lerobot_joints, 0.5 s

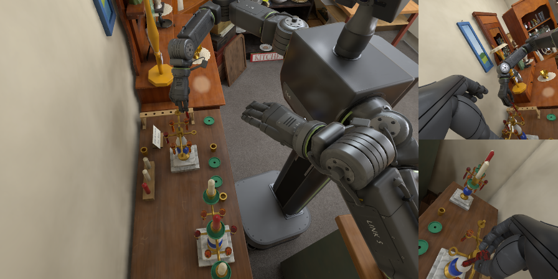R joints 89 72 -96 118 101 -52 -22, 439 -210 321, -4 -1 -100, 44 90 -3, 14, tips 13 23 105, 20 49 105, 6 51 106, -9 35 47, -18 35 43. L joints 56 69 -16 138 119 -63 12, 317 123 562, -2 -48 -88, -45 79 -42, 81, tips 13 10 103, 18 -89 104, 3 -90 105, -11 -90 102, -24 -88 86. Torso joints 834. Base. Camera 534 386 951, -17 -55 -81, -95 30 0
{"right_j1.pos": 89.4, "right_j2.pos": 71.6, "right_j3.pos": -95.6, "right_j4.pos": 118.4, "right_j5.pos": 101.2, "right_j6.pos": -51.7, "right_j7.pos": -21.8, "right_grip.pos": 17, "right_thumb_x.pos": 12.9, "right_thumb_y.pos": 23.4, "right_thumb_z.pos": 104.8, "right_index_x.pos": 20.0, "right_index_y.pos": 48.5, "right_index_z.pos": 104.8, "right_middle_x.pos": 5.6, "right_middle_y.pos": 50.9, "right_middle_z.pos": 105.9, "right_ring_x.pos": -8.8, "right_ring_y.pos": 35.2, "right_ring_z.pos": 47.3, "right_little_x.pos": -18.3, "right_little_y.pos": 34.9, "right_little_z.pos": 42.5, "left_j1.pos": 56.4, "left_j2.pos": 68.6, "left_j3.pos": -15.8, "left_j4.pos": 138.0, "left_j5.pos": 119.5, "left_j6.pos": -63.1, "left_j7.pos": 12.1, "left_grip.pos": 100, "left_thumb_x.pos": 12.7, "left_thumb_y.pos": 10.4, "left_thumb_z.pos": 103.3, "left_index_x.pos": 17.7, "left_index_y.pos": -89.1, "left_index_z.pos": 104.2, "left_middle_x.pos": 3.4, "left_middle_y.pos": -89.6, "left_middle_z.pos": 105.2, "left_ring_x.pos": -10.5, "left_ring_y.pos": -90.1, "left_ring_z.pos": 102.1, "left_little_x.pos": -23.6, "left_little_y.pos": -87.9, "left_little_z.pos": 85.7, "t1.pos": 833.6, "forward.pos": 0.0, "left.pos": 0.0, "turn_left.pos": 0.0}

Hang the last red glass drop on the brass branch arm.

{"right_j1.pos": 86.2, "right_j2.pos": 68.8, "right_j3.pos": -98.3, "right_j4.pos": 121.8, "right_j5.pos": 94.1, "right_j6.pos": -44.9, "right_j7.pos": -18.5, "right_grip.pos": 0, "right_thumb_x.pos": 13.0, "right_thumb_y.pos": 36.2, "right_thumb_z.pos": 101.6, "right_index_x.pos": 19.1, "right_index_y.pos": 45.2, "right_index_z.pos": 104.1, "right_middle_x.pos": 4.6, "right_middle_y.pos": 41.9, "right_middle_z.pos": 101.9, "right_ring_x.pos": -8.8, "right_ring_y.pos": 36.2, "right_ring_z.pos": 46.3, "right_little_x.pos": -17.9, "right_little_y.pos": 34.5, "right_little_z.pos": 42.7, "left_j1.pos": 56.3, "left_j2.pos": 68.7, "left_j3.pos": -15.7, "left_j4.pos": 138.0, "left_j5.pos": 119.6, "left_j6.pos": -63.0, "left_j7.pos": 12.1, "left_grip.pos": 100, "left_thumb_x.pos": 12.7, "left_thumb_y.pos": 10.4, "left_thumb_z.pos": 103.3, "left_index_x.pos": 17.7, "left_index_y.pos": -89.1, "left_index_z.pos": 104.2, "left_middle_x.pos": 3.4, "left_middle_y.pos": -89.6, "left_middle_z.pos": 105.2, "left_ring_x.pos": -10.5, "left_ring_y.pos": -90.1, "left_ring_z.pos": 102.1, "left_little_x.pos": -23.6, "left_little_y.pos": -87.9, "left_little_z.pos": 85.7, "t1.pos": 833.5, "forward.pos": 0.0, "left.pos": 0.2, "turn_left.pos": 0.0}
